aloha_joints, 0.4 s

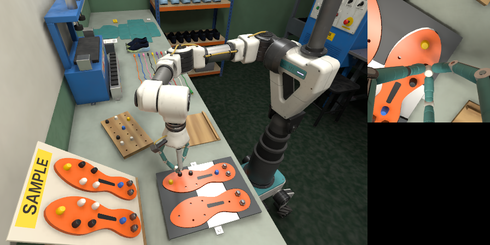R joints 94 12 -79 70 -96 100 -23, 600 56 917, 0 0 -100, -18 -98 0, 11, tips 0 -12 199, 11 6 199, -10 6 199. Torso joints 276. Base. Camera 777 452 1529, -34 -66 -67, -90 44 2
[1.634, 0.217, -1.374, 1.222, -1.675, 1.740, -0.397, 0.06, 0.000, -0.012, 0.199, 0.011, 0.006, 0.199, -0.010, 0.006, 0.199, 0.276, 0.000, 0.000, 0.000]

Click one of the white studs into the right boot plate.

[1.625, 0.104, -1.386, 1.160, -1.689, 1.714, -0.347, 0.00, 0.000, -0.004, 0.196, -0.001, 0.000, 0.195, 0.001, 0.000, 0.195, 0.276, 0.000, 0.000, 0.000]
